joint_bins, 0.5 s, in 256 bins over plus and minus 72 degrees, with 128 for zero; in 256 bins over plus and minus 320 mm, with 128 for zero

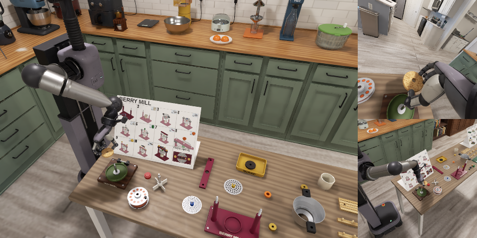R joints 140 47 22 113 81 87 -5, 458 -349 188, 36 -20 -91, -47 -88 1, 27, tips 13 12 91, 13 66 92, 5 38 53, -8 35 47. Torso joints 807. Base. Camera 1029 -808 921, -35 68 -64, 89 45 -1

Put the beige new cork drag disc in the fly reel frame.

116 125 126 135 112 117 136 39 128 128 128 128 128 128 128 128 128 128 128 128 128 128 128 128
